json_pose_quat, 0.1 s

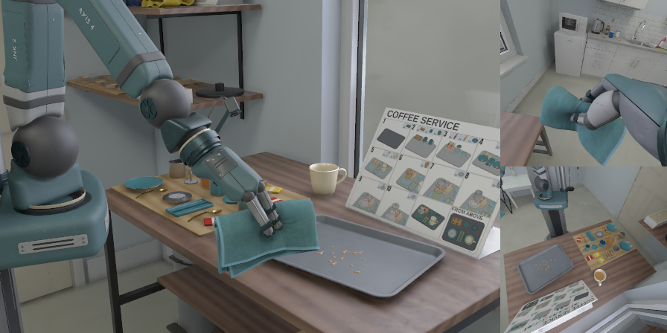R 377 -324 257, 50 6 -86, 11 -99 0, 9, tips 18 29 125, 22 52 126, 4 53 124. Base. Camera 126 -1072 586, 27 92 -29, 96 -29 -2
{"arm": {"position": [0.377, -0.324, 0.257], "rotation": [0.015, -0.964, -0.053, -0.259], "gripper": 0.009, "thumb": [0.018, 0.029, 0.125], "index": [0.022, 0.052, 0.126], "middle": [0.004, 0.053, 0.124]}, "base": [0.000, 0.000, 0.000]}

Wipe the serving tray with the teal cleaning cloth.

{"arm": {"position": [0.376, -0.325, 0.257], "rotation": [0.014, -0.964, -0.053, -0.260], "gripper": 0.000, "thumb": [0.020, 0.065, 0.109], "index": [0.018, 0.025, 0.112], "middle": [0.005, 0.046, 0.120]}, "base": [-0.011, 0.001, -0.113]}
